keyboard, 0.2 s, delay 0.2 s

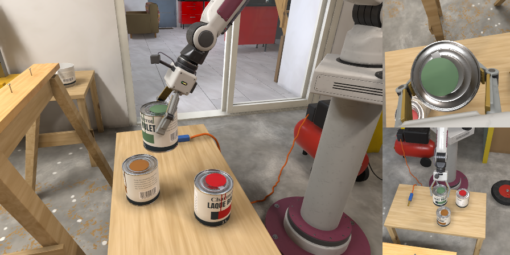R -103 344 697, -47 87 -13, -28 0 96, 109. Camera 1092, 0 46 89, 100 0 0

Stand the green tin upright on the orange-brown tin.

> a15 f2 s12 q1 x10
